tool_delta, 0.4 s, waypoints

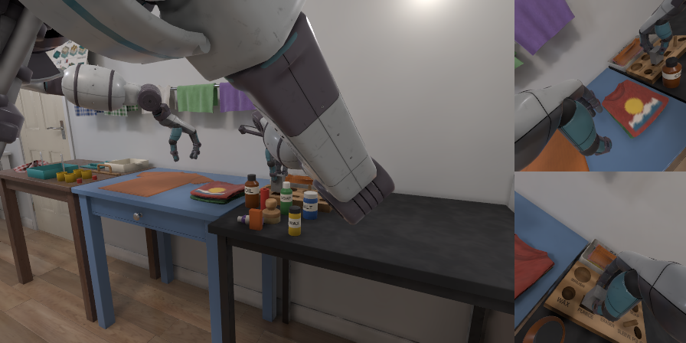R 73 239 1033, 2 100 1, 46 -2 89, 25, tips 22 36 153, 30 81 154, 6 80 154. L -289 164 1092, 0 100 0, -68 0 -73, 60, tips 22 -18 153, 30 -98 154, 6 -98 154. Base. Camera 1120, 0 21 98, 100 1 0

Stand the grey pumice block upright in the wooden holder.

R499498503500500500485t501517496i500491497m500492497 L500500500500500500501t500500500i500499500m500500500 B500500500
